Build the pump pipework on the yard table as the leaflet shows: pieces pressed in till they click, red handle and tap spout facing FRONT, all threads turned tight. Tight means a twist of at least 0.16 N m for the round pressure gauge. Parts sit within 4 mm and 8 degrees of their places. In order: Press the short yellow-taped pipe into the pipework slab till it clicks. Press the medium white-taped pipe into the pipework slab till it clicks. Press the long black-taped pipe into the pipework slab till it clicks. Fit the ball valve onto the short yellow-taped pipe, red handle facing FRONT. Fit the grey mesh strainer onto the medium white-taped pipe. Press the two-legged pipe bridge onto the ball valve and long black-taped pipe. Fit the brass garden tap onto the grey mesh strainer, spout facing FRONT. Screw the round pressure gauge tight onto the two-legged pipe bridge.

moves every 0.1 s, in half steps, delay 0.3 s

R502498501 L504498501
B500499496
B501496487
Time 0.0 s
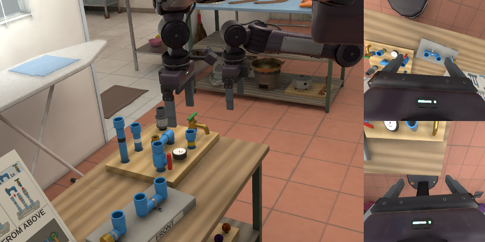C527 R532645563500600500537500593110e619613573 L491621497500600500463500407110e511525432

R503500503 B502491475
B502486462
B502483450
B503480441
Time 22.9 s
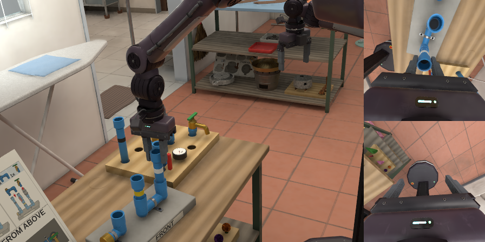C527 R593644630500600500586500551110e669613586 L471655499500600501409500543034e521535473

L502492499499500502520
L502494499
hold
L502496499
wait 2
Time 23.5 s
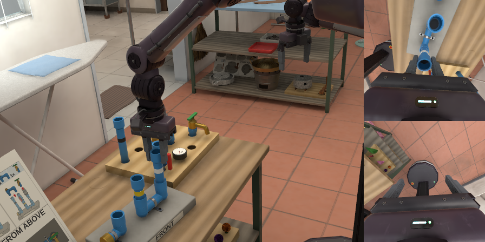C527 R593644630500600500586500551110e669612585 L471655499500600501409499542034e521535473

hold
L502498501
hold
hold
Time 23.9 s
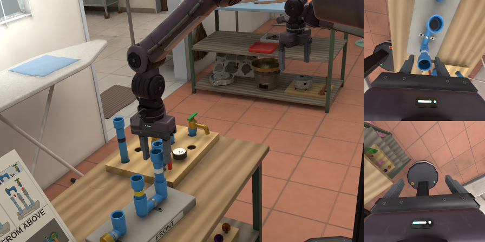C527 R593644630500600500586500551110e669612585 L471655499499600500409499542054e521535473

hold
L502482499
L502462501
L501448504
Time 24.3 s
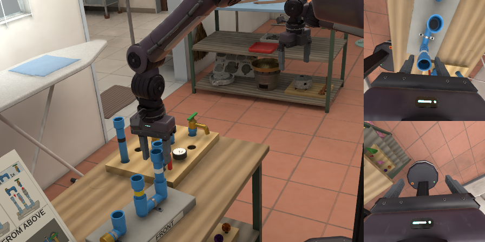C527 R593644630500600500586500551110e669612585 L471655499499600500409499542054e521535473

L494444513
L480450538500498500500
L467462564499496498500e466514526
L456474579499496498500
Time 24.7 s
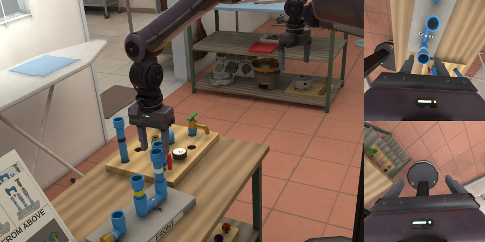C527 R593644630500600500586500551110e669612585 L470645500499600500409499542054e525533470

L450482586500494500500
L452490587500494500500
L455492585500494500500
L455496585500492500500
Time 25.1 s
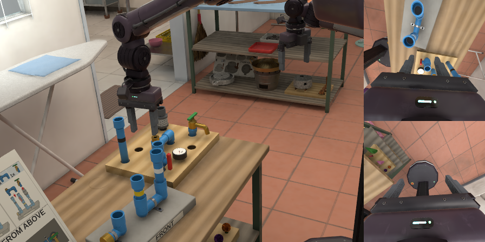C527 R593645630500600500586500551110e669613586 L461639517500600500408500539054e515536479

L454500587500492500500
L454504589500494500500
L455508585499496502500
L457516576499496502500e469514601
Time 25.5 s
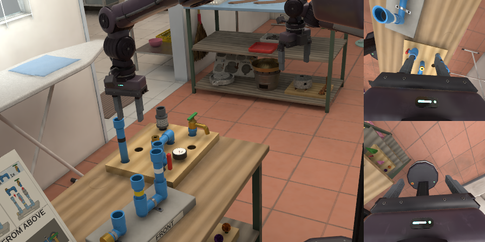C527 R593644630500600500586500551110e669613585 L450638536500600500406500534054e504539495

L464522565
L477522541
L493524517
L499512502
